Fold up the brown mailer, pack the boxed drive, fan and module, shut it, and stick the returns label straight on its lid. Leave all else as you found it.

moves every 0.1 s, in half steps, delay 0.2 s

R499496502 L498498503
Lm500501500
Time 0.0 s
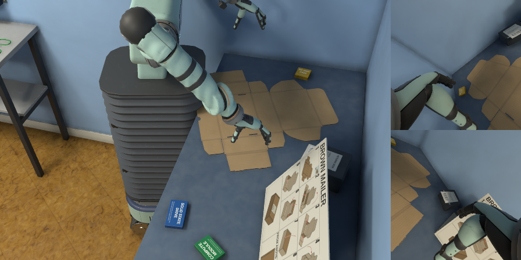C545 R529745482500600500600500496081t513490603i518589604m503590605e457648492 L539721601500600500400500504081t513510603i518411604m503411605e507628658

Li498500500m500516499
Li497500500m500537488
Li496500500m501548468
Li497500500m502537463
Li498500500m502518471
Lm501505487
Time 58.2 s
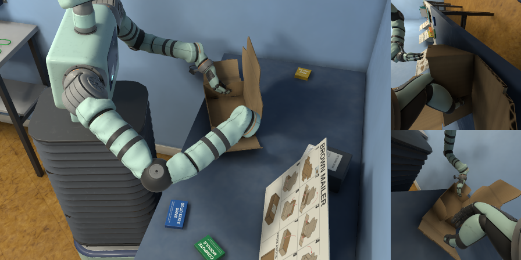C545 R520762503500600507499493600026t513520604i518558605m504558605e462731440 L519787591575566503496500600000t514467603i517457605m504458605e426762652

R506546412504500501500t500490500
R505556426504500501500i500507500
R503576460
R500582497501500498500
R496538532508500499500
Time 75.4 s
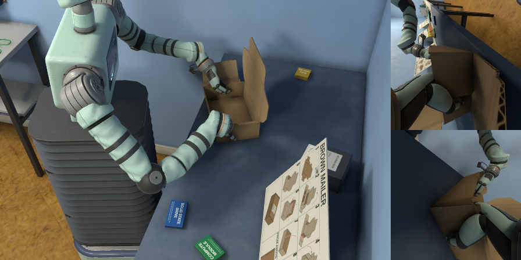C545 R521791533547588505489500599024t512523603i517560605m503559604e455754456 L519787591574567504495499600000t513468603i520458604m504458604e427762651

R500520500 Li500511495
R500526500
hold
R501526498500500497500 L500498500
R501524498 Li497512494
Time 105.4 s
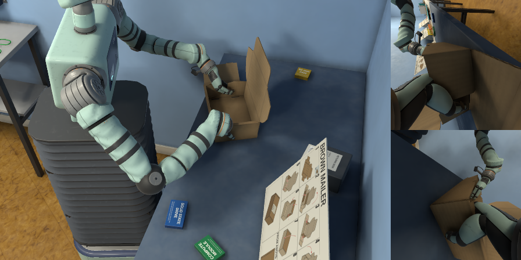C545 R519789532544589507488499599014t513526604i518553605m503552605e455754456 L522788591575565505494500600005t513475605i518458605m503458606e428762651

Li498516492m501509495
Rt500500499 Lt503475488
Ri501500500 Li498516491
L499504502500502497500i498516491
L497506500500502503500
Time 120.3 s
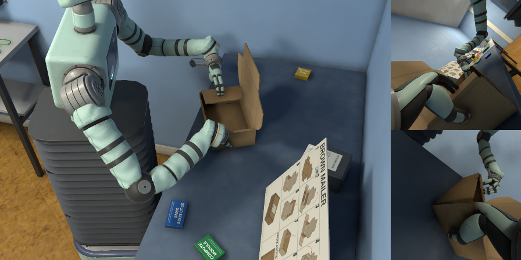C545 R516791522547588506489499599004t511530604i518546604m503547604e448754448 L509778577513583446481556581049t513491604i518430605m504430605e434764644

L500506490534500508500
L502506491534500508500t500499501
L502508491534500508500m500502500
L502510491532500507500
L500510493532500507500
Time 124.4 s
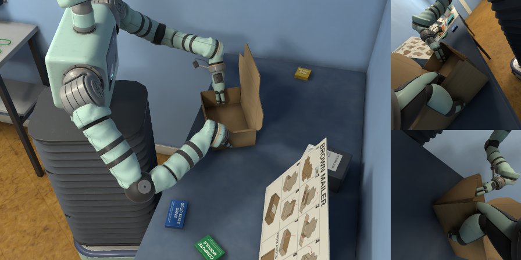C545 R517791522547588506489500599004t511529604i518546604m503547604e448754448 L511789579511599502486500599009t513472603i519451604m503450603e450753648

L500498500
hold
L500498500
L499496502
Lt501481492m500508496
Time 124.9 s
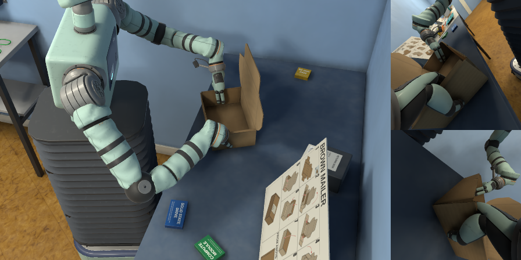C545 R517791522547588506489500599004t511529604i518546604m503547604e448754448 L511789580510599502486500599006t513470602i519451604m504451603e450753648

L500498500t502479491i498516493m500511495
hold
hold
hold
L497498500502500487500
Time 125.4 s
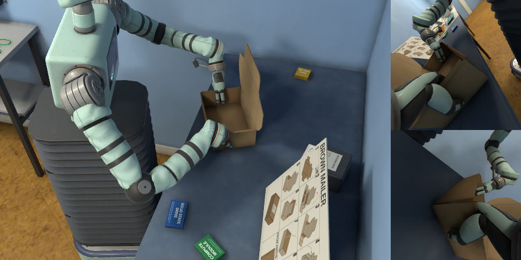C545 R517791522547588506489500599004t511529604i518546604m503547604e448754448 L511789580511599502486500599005t514469602i520452604m504451604e450753648

L496500499502500474500
L496500499503500470500i496516493m500511494
L496500499504500471500e464526495
L496502499504500471500
L496504499504502471500
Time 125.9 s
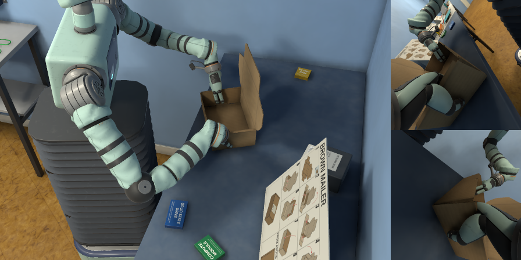C545 R517791522547588506489500599004t511529604i518546604m503547604e448754448 L511789580523597503485500599004t514469602i521452604m504452604e445756649

L497504500503502482500
L499506502502500494500
L499510502502500497500
L499512502
L500510503
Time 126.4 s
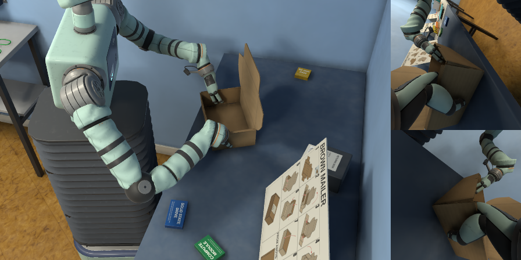C545 R517791522547588506489499599004t511529604i518546604m503547604e448754448 L511789580544590506485500599004t515470603i524455603m504454603e437761648

Lt502477489i493514493
hold
hold
L503514502501500498500t503480492i501510496
L503518502500500497500t503484494i503507498m500507496
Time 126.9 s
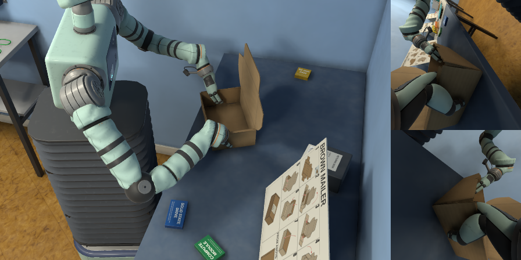C545 R517791522547588506489499599004t511529604i518546604m503547604e448754448 L510789580545589507485500599004t514470603i518454604m504454603e437761648

L503524502t502485494i502507497m500502500
L503528502501500498500t502487496i501506498m499501501
L502528504t502488496i500505498m499500501
Rt503519493i499492497m501496498 Lt502489497i500504499
hold
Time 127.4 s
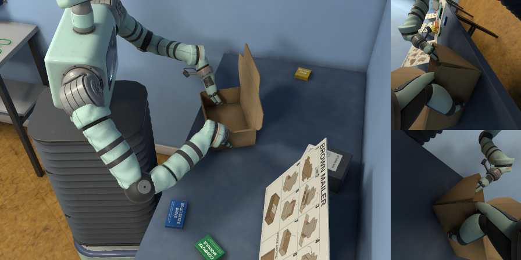C545 R516791522547588506489499599004t511529604i518546604m503547604e448754448 L510790580546588507485500599005t512471603i517454603m504453603e436761648

Lt502490497i500503499
hold
hold
Lm501500500
R499502502 L504516505t503488496i500504498m501501500
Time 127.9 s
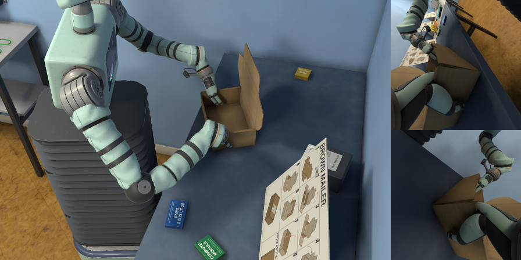C545 R517791522547588506489499599004t511530604i518546604m503547604e448754448 L510791580545589507485499599006t511471603i517454604m503453603e436761647

R499496502t503518493i499493497 L502506504i500505498
R499492502 L503494502t503486496i500507498m500503500
R499486502t502517494m500496499 L503486502m500503499
R502484511 L505482514
R507488530501500498500 L512486531500504497500t502486495i499508497m500504498
R512494544500502500500 L518494543498504499500e500482520
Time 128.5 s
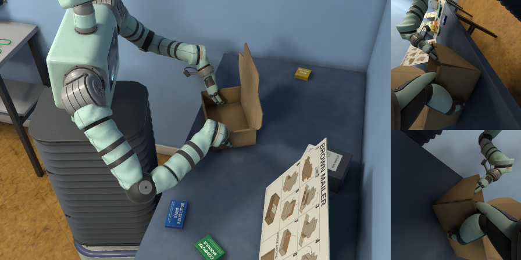C545 R517789522547588506488499599005t511530604i517547604m503547604e448754448 L511790580546589508485499599005t512470604i518453604m504452604e437761648

R514496548500502500500 L521498548498504499500t501486495
R514496548503502500500 L522498547
R514496548503504500500 L521498546500502500500
R508502536 L516502535500502500500
R502512517 L506510515
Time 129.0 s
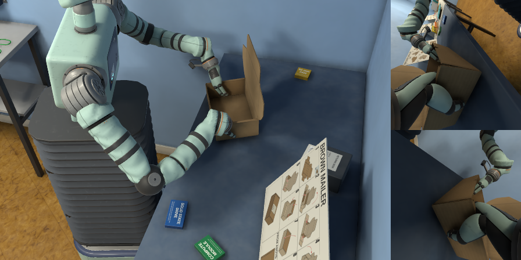C545 R521788533548588506490499600005t511530604i517547604m503548605e454755456 L516788591547588506488500599005t512470604i517453604m504453604e437756654

R499512502 L499512502
R497504498 L495506496
hold
R498502499
Rt501516494m501495497
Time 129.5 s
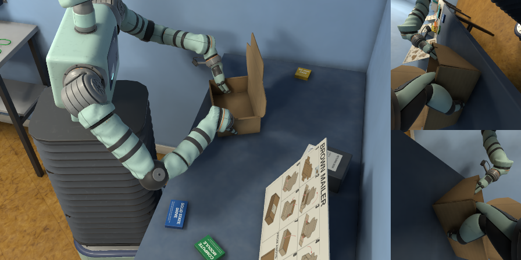C545 R522790538548588505492499600005t511530604i517547604m503548605e456756461 L519790596547588505489500599005t512470604i517454604m504453604e437754656

R498496499500500500500 L498498499500500500500
hold
L498498499
hold
L498498499500500500500
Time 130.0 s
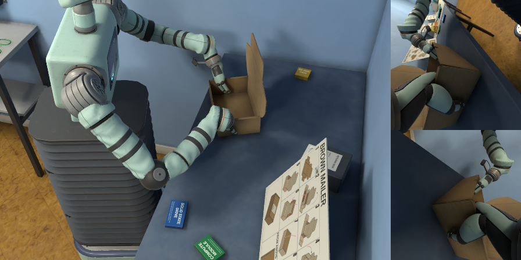C545 R522790538547588505492499600005t511530604i517547604m504548604e456756461 L519790596546589506488500599005t512470604i517454604m504453604e437754656

L498498499
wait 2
R498498499500500500500t500511496i500495498m500497499 Lt501490497i500506498m500503499
Rt500503499i500499500m500499500 Lt500497499i500502499m500501499
Rt500499500i500501500m500501500 Lt500501500i500499500m500499500
Rt500499500i500501500m500501500 Lt500501500i500499500m500498500
Rt500498500i500502500m500502500 Lt500502500i500498500m500498500
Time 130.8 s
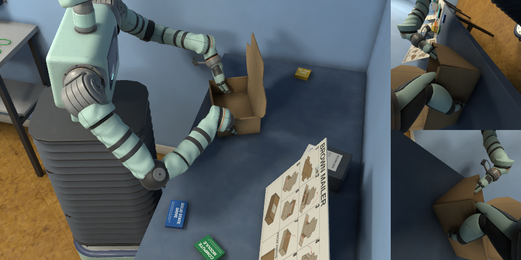C545 R522790538547588504492499600005t511530604i518548605m504548605e456756461 L519790596546589506488500599006t512471604i517453605m504452604e437754656

Rt500498500i500502500m500503500 Lt500502500i500497500m500497500
Rt500493500i500506500m500506500 Lt500506500i500492500m500493500
Rt501489500i500512500m500512500 Lt501511500i500486500m500488500
Rt501484500i500517500m500514500 Lt501516501i501483501m500486501
Rm499513500 Lm500487501
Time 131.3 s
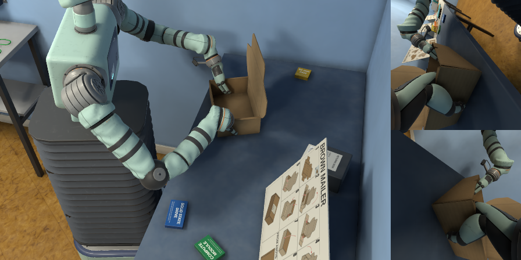C545 R522790538547588505492499600011t511527604i518550605m504551605e456756461 L519790596546589506488500599012t512474604i517450605m504449604e437754656

Lt500508500
Ri500503500 Li500497500
Rm500502500 Lm500498500
hold
R494490498 L494490498
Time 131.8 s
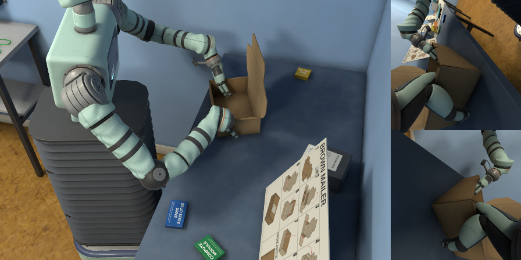C545 R522790538547588505492499600045t512511604i518568605m503568605e456756461 L519790596546589506488500599045t512490605i518432606m504432605e437754656

R478462496501498498500 L480460497500502497500
R465432494502498501500 L465432496499502502500
R464418488499498512500i500501500 L457420500499500512500
R472416484497496520500 L461416506497500520500
R479420482497496528500 L464418508497500528500
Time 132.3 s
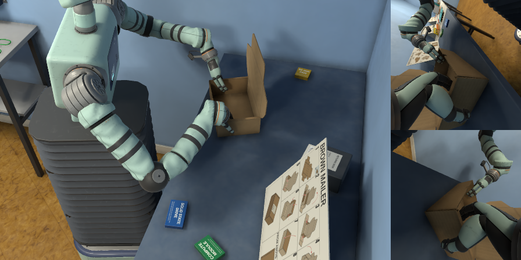C545 R517780537545589505491499600046t512510604i518568605m504569605e456754457 L513780596544589505489500599046t512490604i517431606m504431605e437751660

R483430482498496529500 L470428510497500530500e527440528
R490456490498498519500 L481458506e516466512
L492484501e506490505
hold
hold
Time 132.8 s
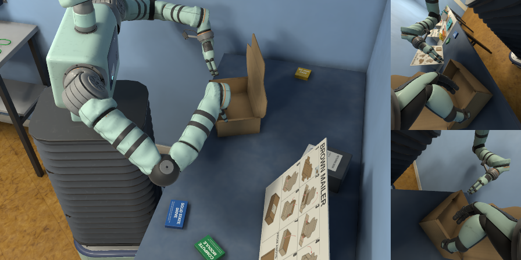C545 R512764533527596504489499599046t512510604i518569605m504569605e465739451 L506764598527596503489500599046t512490604i517431606m504431605e442736668

hold
R496498492500496500500 L498498503499498502500
R480500463499484502500t500494500i500506500m500506500 L492496517496490502500
R466504432496470505500t500488500i500511500m500512500e471490456 L487492530493480502500
R458506419494464505500t501485500i500516500m500516500e466486452 L484490535493476502500
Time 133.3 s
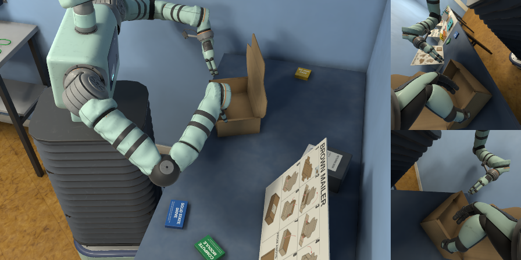C545 R512764532527596505486499599046t512510604i518569605m504569605e466739451 L505764599526597503487501599046t512490604i517431606m504431605e442736669

R456504415494464505500t501484499i500513500m500516500e467480450 L484492535493476502500
R458504416494464505500 L484494535492474504500
R460506417492464507500t500494499i500505499 L485492536492474504500
R460506417492464507500 L487492538493476502500
R460506417492462507500 L486492539493476502500
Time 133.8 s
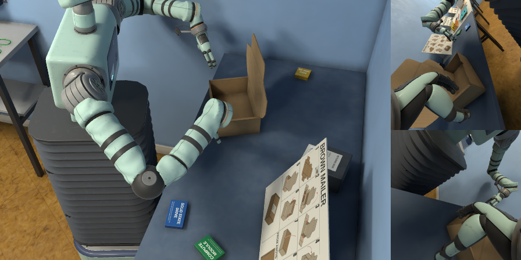C545 R501766510521598507454503589081t513491604i518587605m503588605e456735437 L501763609522597501464507593046t512490604i517431606m504431605e430733674

R460504417492462507500 L484492538493474502500
R460504417492464507500 L484492538492474504500e457496508
R460506417494464505500 L485492536492476504500
R458506419494462505500 L485492536493476502500
R458504419492462507500 L484492538493474502500
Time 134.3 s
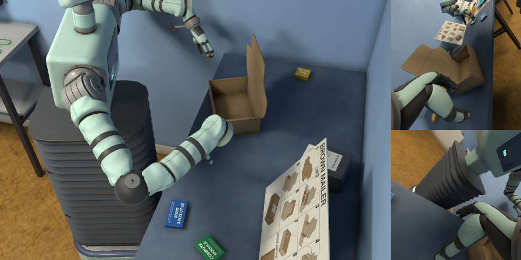C545 R491768489513599507429505570081t513490603i518589604m503589605e448726426 L498761619520598499445512582046t512490604i517431606m504431605e417730678

R458506416492464507500 L484492538493474502500
R457506418492464507500 L484492538493476502500
R458506419492462507500 L484494538493476502500
R458512419492462507500e471482486 L487492538493474502500
R462526424494466505500 L487492538492474504500
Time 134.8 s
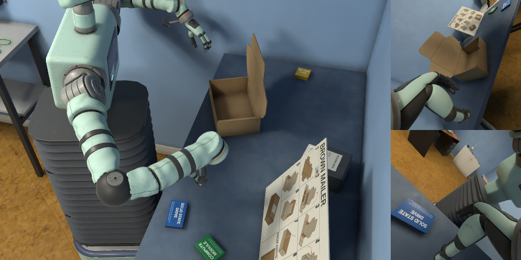C545 R478770464505600505407503537081t513490603i518589604m503589605e439717419 L494759630517598496425516564046t512490604i517431606m504431605e405728679

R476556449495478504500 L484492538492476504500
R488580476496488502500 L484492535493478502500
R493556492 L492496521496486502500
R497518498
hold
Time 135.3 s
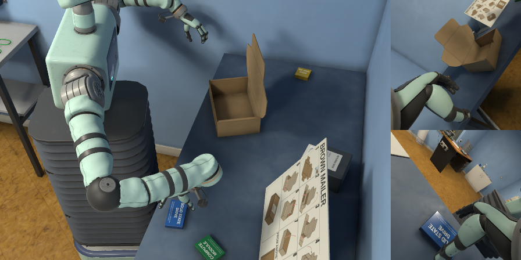C545 R471784450501600502401500516081t513490603i518589604m503589605e433720418 L490758640516598492412518544046t512490604i517431606m504431605e395727678

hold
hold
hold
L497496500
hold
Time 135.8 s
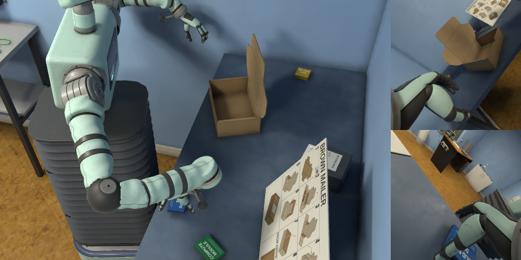C545 R471785450501600502401501516081t513490603i518589604m503589605e433722418 L490758640516598492411518543046t512490604i517431606m504431605e394727678

hold
R503496530
R506496559
R506496569
R506496565
R503498540
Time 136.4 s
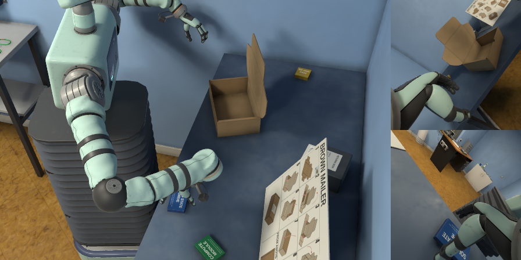C545 R472785456501600501401501516081t513490603i518589604m503589605e436724420 L490758640516598492411517543046t512490604i517431606m504431605e394727678

R499498512
hold
hold
hold
hold
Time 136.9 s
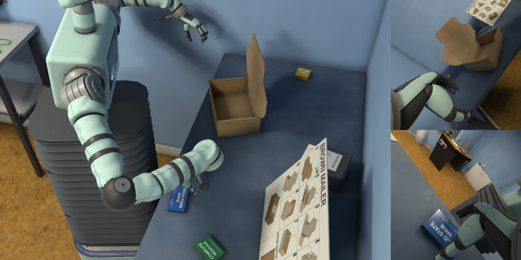C545 R473785465501600501401501516081t513490603i518589604m503589605e440726422 L490758641516598492411517543046t512490604i517431606m504431605e394727678

R496512502497500500500t500504501i500495501m500494500
R495528504496500502500e499528512
R496530502t500504501i500495501
R497524500t500507500i500494500m500495500
R498512499m500495500
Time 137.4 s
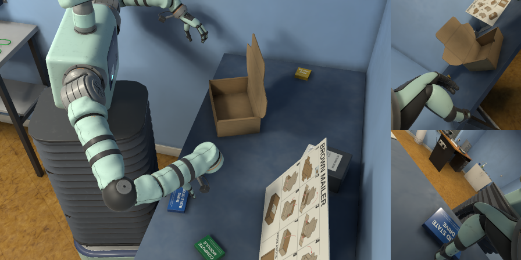C545 R473788466500600500401500516080t513492604i518585605m504585605e440729424 L490758641516598492411517543046t512490604i517431606m504431605e394727678

Ri500495500m500495500
Rt500505500i500495500m500495500
R497498500t500506500i500495500m500495500
Rt500507500i500495500m500495500
Rt500506500i500495500m500495500
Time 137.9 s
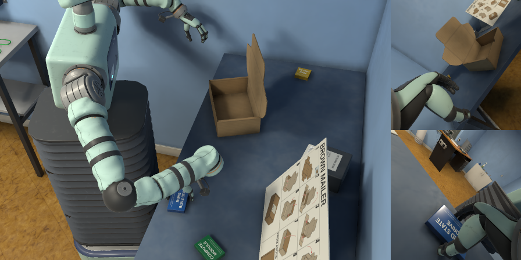C545 R473792466500600500401500516064t513501604i518577605m504578605e440732425 L490758641516598492411517543046t512490604i517431606m504431605e394727678

Rt500506500i500495500m500495500
Rt500505500i500495500m500495500
Rt500501500i500499500m499500500
Rt500506500i500497500m500499500
Rt500512500i500494500m500498500
Rt500516499i500491500m500496500
hold
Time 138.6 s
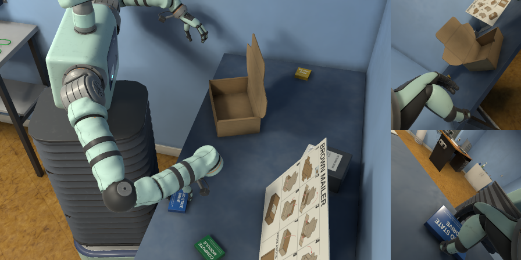C545 R473792466500600500401500516053t513506604i518572605m503572605e440732425 L490758641516598492411517543046t512490604i517431606m504431605e394727678

Ri500490499m500494499
Rt501514499
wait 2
R498468499
R498436499500504500500
R499416502500514500500
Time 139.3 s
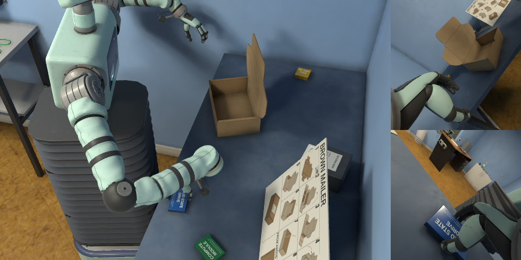C545 R473791466500600500401500516051t513508605i518571605m503572605e440732425 L490758641516598492411517543046t512490604i517431606m504431605e394727678

R499406504500526500500
R507412518502532501500
R519428534502534501500
R534456558500534500500
R544482578500532500500e549530532
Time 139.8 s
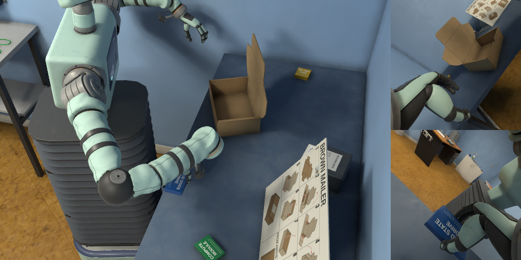C545 R474769469501600499407501536051t513508605i518571605m503571605e441716420 L490758640516598492411518543046t512490604i517431606m504431605e394727678

R548494586502532501500
R548496589503532500500
R547498588501530498500
R548498586501530498500
R550498587501532498500
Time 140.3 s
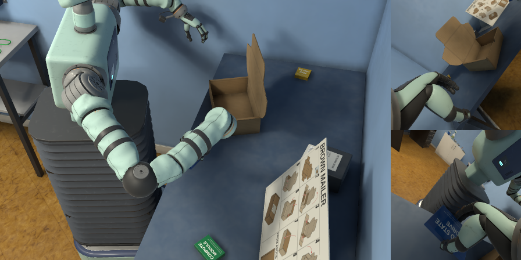C545 R487765491500600499422500562051t513508605i518571605m503571605e454721428 L490758641516598492411517543046t512490604i517431606m504431605e394727678

R548498589501532498500
R548498589501532498500
R548498586501532498500
R548498586502532497500
R550498587501532496500
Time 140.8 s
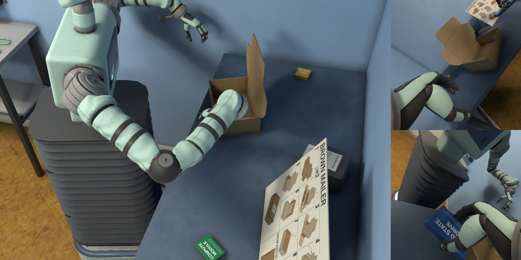C545 R501765515499600499444500583051t513508605i518571605m503571605e467727443 L490758641516598492411517543046t512490604i517431606m504431605e394727678

R550498587500530497500
R547498588501530498500t502514499i499491500e530512573
R547498588502532497500
R548502586502532497500
R544512575501528498500
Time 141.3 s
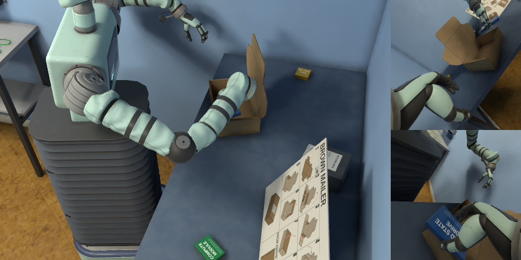C545 R515765540499600499470500596051t513508605i518571605m503571605e478729462 L490758641516598492411517543046t512490604i517431606m504431605e394727677

R536522562500524497500
R519516534501514496500 L497496498
R503504510
R498498499
hold
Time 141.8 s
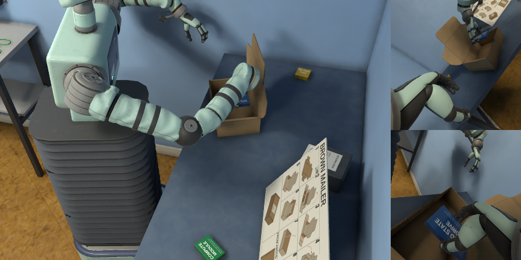C545 R524769556500600499490501600051t514508605i517571605m503571605e482730479 L490758641516598492411517543046t512490604i517431606m504431605e394727678

R498504499
R498538499
R500572497
R497584498
R497578498t500514498
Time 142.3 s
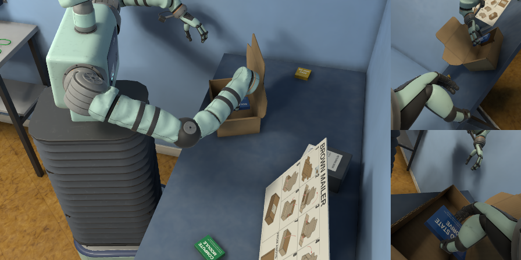C545 R524772556500600500490500600051t514508605i517571605m503571605e481732479 L490758641516598492411518543046t512490604i517431606m504431605e394727678

R497556498
R498532499
R498514499
hold
hold
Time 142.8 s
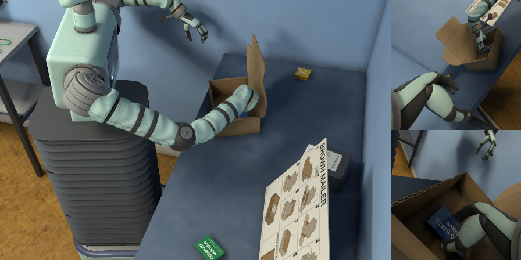C545 R524791556500600500490500600051t513508604i517571605m503571605e477740484 L490758641516598492411518543046t512490604i517431606m504431605e394727678

Rt500507500i500495500m500498500 Lt501505500i500495500m500495500
Rt501500500i501500500m500499500 Lt501511500i500489500m500489500
Rt500499500i500501500m500501500 Lt500516500i500484500m500484500
Rt500499500i500502500m500502500 Lt500517499i500484499m500483500
Rt500498500i500502500m500503500
Rt500498500i500503500m500503500
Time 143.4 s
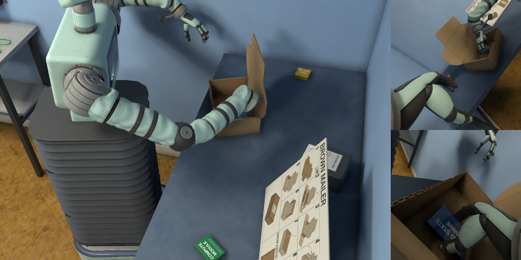C545 R524791556500600500490500600053t514507604i518572605m503572605e477740484 L490758641516598492411518543059t513496605i517424606m504425605e394727678

Rt500491500i500508500m500508500
Rt500487500i500513499m500513500
Rt499486499i500513499m500514500
hold
hold
